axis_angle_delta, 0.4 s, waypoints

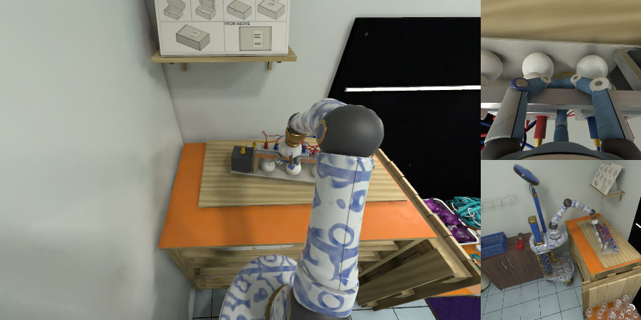R 600 -81 983, 25 -4 -97, 61 78 13, 0, tips 0 -6 133, 5 3 134, -4 4 134. Base. Head -3 46. Camera 19 151 1597, 70 -4 -72, -5 -100 0

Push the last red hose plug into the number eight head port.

position: 1.2 -2.3 0.6; rotation: -0.40 0.71 0.58 0.9; gripper: 2.2; thumb: 0.0 2.0 -1.8; index: -2.5 -1.4 -2.9; middle: 2.4 -1.5 -2.9
base: 0.0 0.0 -0.2
head: 0.0 0.1
